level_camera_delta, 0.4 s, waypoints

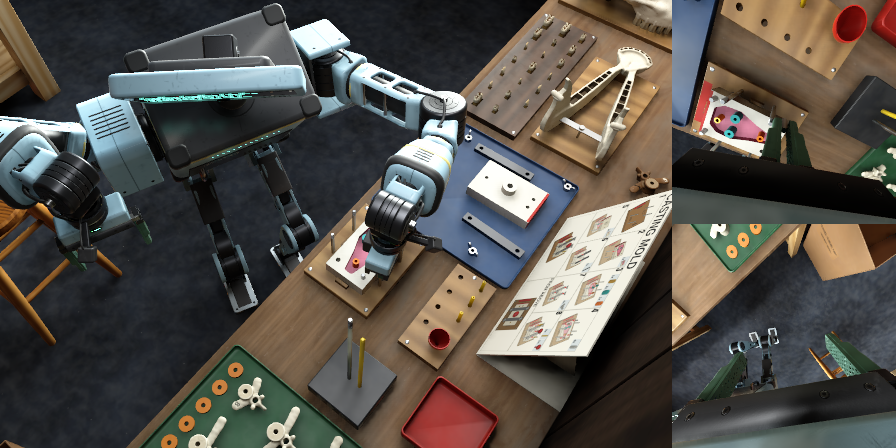R -412 922 510, 0 100 0, -89 0 -45, 110. L 84 1069 538, 1 100 -1, -41 0 -91, 9. Base. Camera 1201, -1 85 52, 100 1 0

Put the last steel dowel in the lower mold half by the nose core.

R500500500 L433525549501500501491 B500500500
